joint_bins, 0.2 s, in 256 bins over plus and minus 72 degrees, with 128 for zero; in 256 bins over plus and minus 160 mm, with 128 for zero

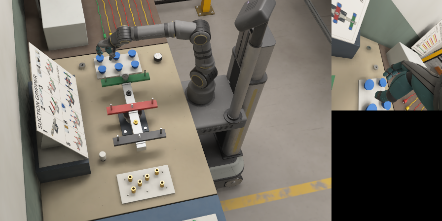R joints 50 4 39 96 -28 54 47, 491 -144 971, -1 0 -100, 69 -73 0, 41, tips 12 12 105, 20 66 105, 5 66 105. Torso joints 390. Base. Camera 602 1211 2491, -17 -54 -82, -97 23 5

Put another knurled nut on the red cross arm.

129 145 127 117 127 121 110 130 128 128 128 128 128 128 128 128 128 128 128 128 128
